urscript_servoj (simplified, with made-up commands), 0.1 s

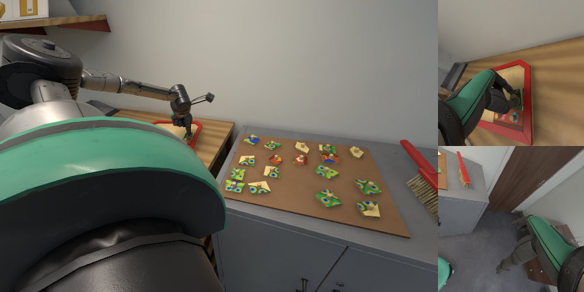R joints 108 96 -58 138 -82 94 -138, 320 -300 1205, 0 0 -100, 100 0 0, 96, tips 15 -12 123, 21 106 124, 4 106 125, -13 107 122, -28 104 102. L joints 44 113 -72 93 65 -49 84, 274 736 939, -1 1 -100, -18 -98 -1, 1, tips 16 -34 124, 16 -57 126, 7 -44 67, -10 -41 59, -22 -40 53. Torso joints 289. Base. Head 60 35. Camera 79 76 1358, 36 71 -60, 86 -50 -7
right: servoj([1.8884, 1.6787, -1.0196, 2.4045, -1.4333, 1.6419, -2.4022])
right: rq_move(0)
right: set_thumb([0.015, -0.012, 0.123])
right: set_index([0.021, 0.106, 0.124])
right: set_middle([0.004, 0.106, 0.125])
right: set_ring([-0.013, 0.107, 0.122])
right: set_little([-0.028, 0.104, 0.102])
left: servoj([0.7704, 1.9801, -1.2488, 1.6297, 1.1275, -0.8475, 1.4686])
left: rq_move(252)
left: set_thumb([0.016, -0.034, 0.124])
left: set_index([0.016, -0.057, 0.126])
left: set_middle([0.007, -0.044, 0.067])
left: set_ring([-0.010, -0.041, 0.059])
left: set_little([-0.022, -0.040, 0.053])
set_torso([0.289])
set_base([0.000, 0.000, 0.0000])
set_head([1.0488, 0.6056])

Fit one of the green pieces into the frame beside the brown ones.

left: servoj([0.7682, 1.9755, -1.2489, 1.6322, 1.1196, -0.8546, 1.4859])
left: rq_move(255)
left: set_thumb([0.017, -0.040, 0.122])
left: set_index([0.017, -0.051, 0.124])
left: set_ring([-0.010, -0.042, 0.059])
left: set_little([-0.021, -0.040, 0.053])
set_base([0.000, 0.000, -0.0004])
set_head([1.0475, 0.6056])
